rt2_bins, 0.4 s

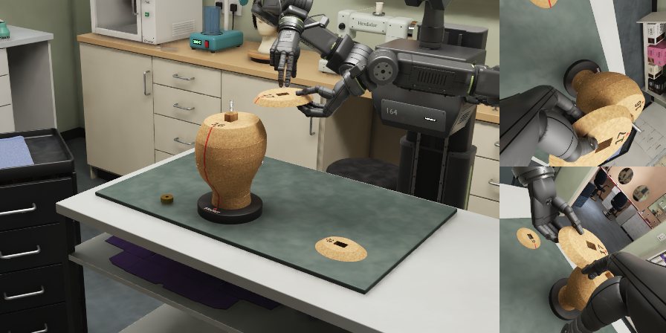R 494 -182 1172, 1 1 -100, 94 33 2, 81, tips 13 -11 103, 20 88 105, 6 90 105, -8 33 55, -18 33 50. L 596 -85 1158, 31 -95 3, -15 -1 99, 8, tips 13 -27 104, 17 -49 105, 4 -47 105, -10 -44 102, -23 -45 92. Base. Camera 1923 733 1591, -76 -54 -36, -59 81 2

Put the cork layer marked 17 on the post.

0 116 100 99 128 130 85 0 128 128 128 128 128 128 128 128 128 128 128 128 128 128 128 157 75 134 123 134 213 255 128 128 128 128 128 128 128 128 128 128 128 128 128 128 128 128 128 128
